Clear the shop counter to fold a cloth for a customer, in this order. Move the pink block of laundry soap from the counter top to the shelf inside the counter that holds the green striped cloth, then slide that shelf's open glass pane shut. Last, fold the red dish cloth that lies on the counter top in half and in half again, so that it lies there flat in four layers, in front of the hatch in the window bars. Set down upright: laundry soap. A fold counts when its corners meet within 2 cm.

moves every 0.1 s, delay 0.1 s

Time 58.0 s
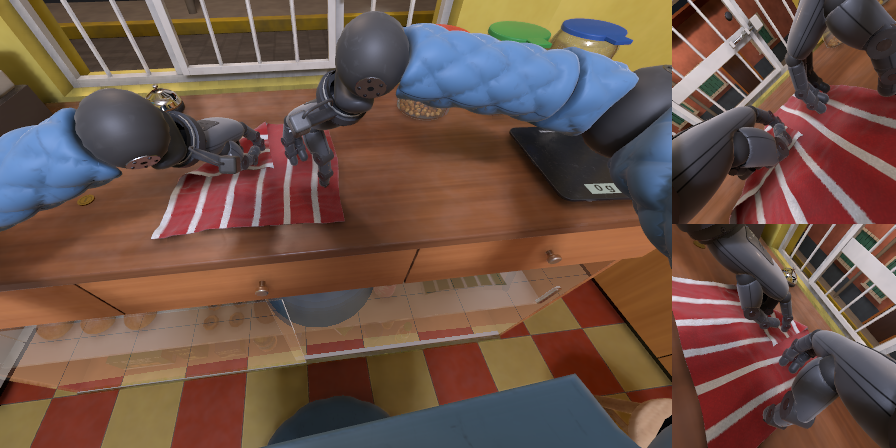C551 R489574340500600500438500579060t517509624i527585625m506585625r484585621e582538316 L459578342503598520483520404000t535422595i529390621m506460565r487463559e384554275

hold
hold
hold
R500502499 L500502498
R500510499 L500511496
R500517499 L499519495
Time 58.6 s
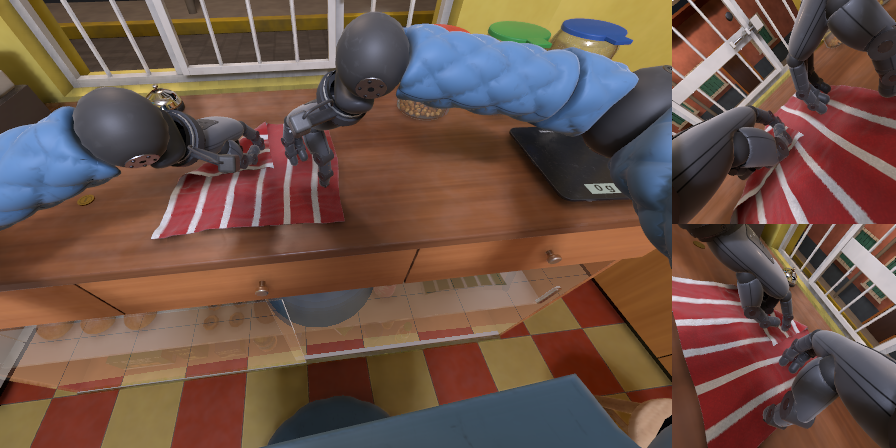C551 R489575340500600500438500579060t517509624i527585625m506585625r484585621e582539316 L459579342503598520483521404000t535422595i529390621m506460565r487463559e384555274

R501513499501500500500 L499519497
L500513499
L501507499
L501503500
R500500499 L501502500
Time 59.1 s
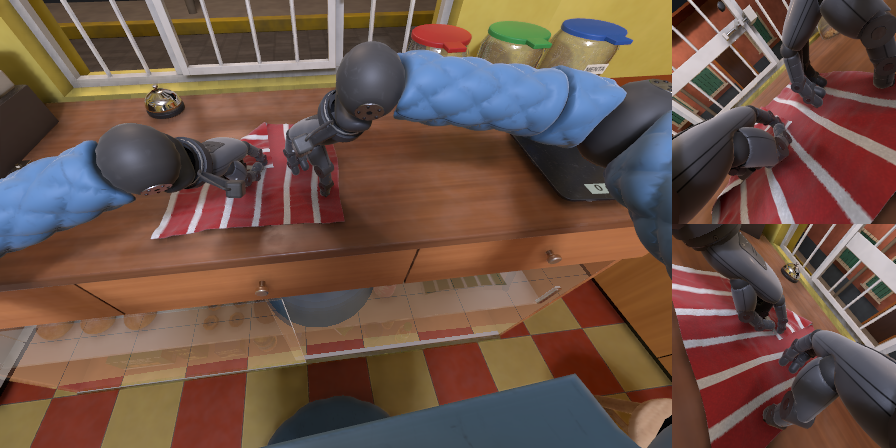C551 R489580340500600501438499579060t517509624i527585625m506585625r484585621e583541316 L459587341503598521483521404000t535422595i530390621m506460565r487463559e383559272

R500501499 Li500501500
R500501499 L500502499
R500500499
hold
hold
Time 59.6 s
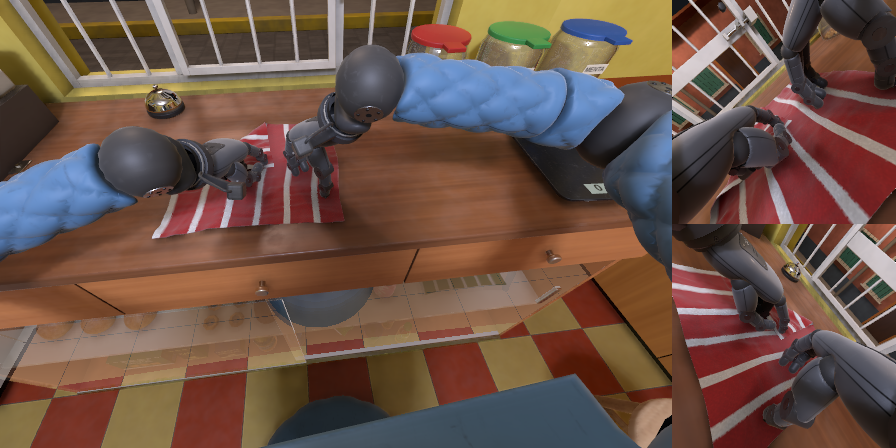C551 R489581340500600501438500579060t517509624i527585625m506585625r484585621e582542316 L459587341504598521483522404000t535422595i530389620m506460565r487463559e383559272

R501501499 Li500503501
R501504499
R500506499
R500504499 Li500503501
R501505499 Li500504501
hold
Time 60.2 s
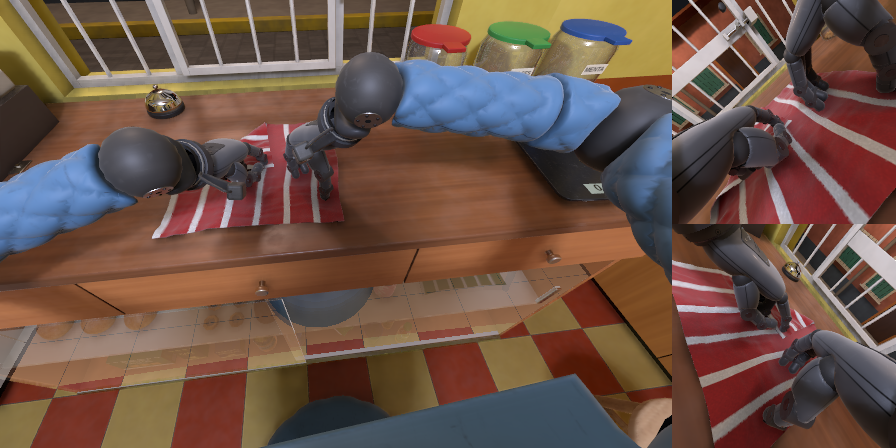C551 R488582340500600501438499579061t517508624i527585625m506584624r484585621e582543316 L458587342504598521483522404000t535422595i530389620m506460565r487463559e383559273

Rt500501500m500501500
Li500504502
hold
Li500505502
Rm500501501
Rm500502501
hold
Rt500502500 L498501501i500505502
L492500504
L486500508
L482501511
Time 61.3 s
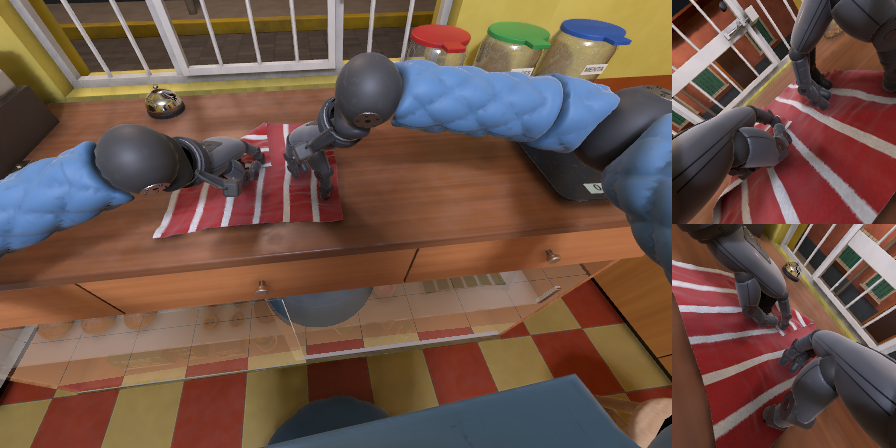C551 R488582340500600501438499579061t517508623i527585625m506585624r484585621e582543316 L456587344504598521483522404000t535422595i529391621m506460565r487463559e382559272

L481501513
Rm500502501 L480501513
L480502513i500502501
Rt500502500 L480502512
L480501512
